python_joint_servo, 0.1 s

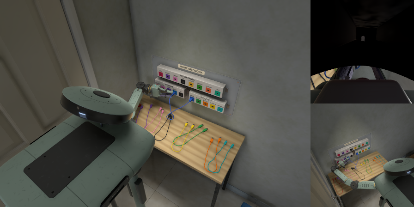R joints -54 69 53 45 -139 -96 -10, 838 162 185, 22 -98 -1, 3 0 100, 20. Torso joints 588. Base. Camera -167 -499 1123, 59 48 -65, 59 -81 -6
arm.servo_j([-0.937, 1.205, 0.924, 0.787, -2.434, -1.677, -0.178])
arm.gripper.move(0.020)
torso.move(0.588)
base.move(0.000, 0.000, 0.000)

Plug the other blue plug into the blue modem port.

arm.servo_j([-0.938, 1.205, 0.924, 0.788, -2.433, -1.677, -0.179])
arm.gripper.move(0.029)
